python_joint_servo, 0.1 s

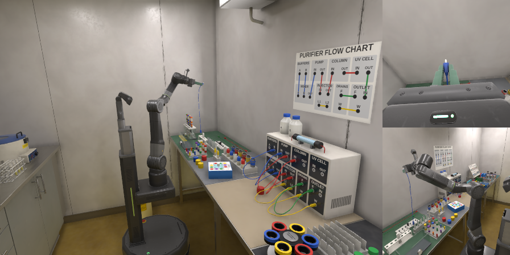R joints -50 12 45 -53 69 44, 525 231 591, 96 -2 -28, -2 -100 0, 13. Torso joints 306. Base. Camera -124 -1673 683, 27 94 -23, 96 -28 -4
arm.servo_j([-0.866, 0.207, 0.786, -0.923, 1.207, 0.768])
arm.gripper.move(0.013)
torso.move(0.306)
base.move(0.000, 0.000, 0.000)

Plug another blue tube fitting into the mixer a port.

arm.servo_j([-0.756, 0.113, 0.860, -0.826, 1.168, 0.687])
arm.gripper.move(0.000)
